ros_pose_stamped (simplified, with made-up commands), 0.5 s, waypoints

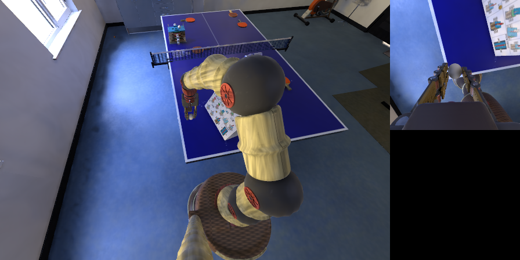R 546 190 342, 0 0 -100, -1 -100 0, 36. Base. Head -3 60. Camera 44 189 1038, 49 -3 -87, -5 -100 0
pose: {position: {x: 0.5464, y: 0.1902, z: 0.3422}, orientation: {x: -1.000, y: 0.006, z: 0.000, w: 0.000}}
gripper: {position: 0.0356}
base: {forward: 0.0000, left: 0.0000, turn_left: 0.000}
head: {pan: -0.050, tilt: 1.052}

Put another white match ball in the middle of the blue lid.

pose: {position: {x: 0.5466, y: 0.1906, z: 0.3422}, orientation: {x: -1.000, y: 0.006, z: 0.000, w: 0.000}}
gripper: {position: 0.0347}
base: {forward: -0.0156, left: 0.0840, turn_left: -0.168}
head: {pan: -0.054, tilt: 1.054}
